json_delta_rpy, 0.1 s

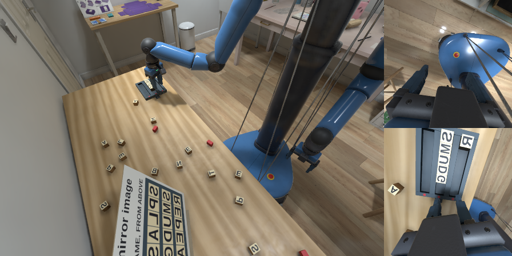R 334 -594 847, -2 -7 -100, -99 -10 2, 38. L 134 211 625, 0 0 -100, -8 -100 0, 94. Base. Camera 777 141 1448, -43 -47 -77, -68 73 -6

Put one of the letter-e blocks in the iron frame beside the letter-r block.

{"right": {"position": {"x": 10.4, "y": 25.8, "z": 0.3}, "rotation": {"roll": 0.3, "pitch": 0.2, "yaw": 4.1}}}
